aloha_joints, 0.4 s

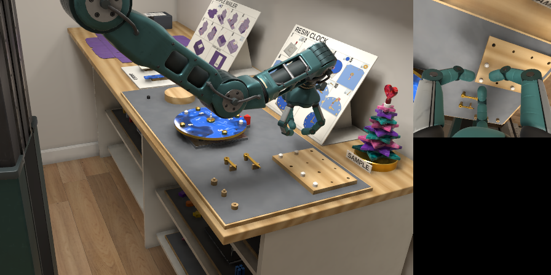R joints -17 45 63 39 -94 114, 580 226 925, -1 1 -100, 2 -100 -1, 29, tips 0 -23 136, 20 11 136, -20 11 137. Torso joints 688. Base. Camera 117 -837 1467, 18 88 -45, 98 -18 4
[-0.297, 0.785, 1.107, 0.676, -1.648, 1.992, 0.19, 0.000, -0.023, 0.136, 0.020, 0.011, 0.136, -0.020, 0.011, 0.137, 0.688, 0.000, 0.000, 0.000]

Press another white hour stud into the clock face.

[-0.275, 0.765, 1.022, 0.669, -1.556, 1.935, 0.20, 0.000, -0.023, 0.136, 0.019, 0.012, 0.136, -0.019, 0.012, 0.136, 0.688, 0.000, 0.000, 0.000]
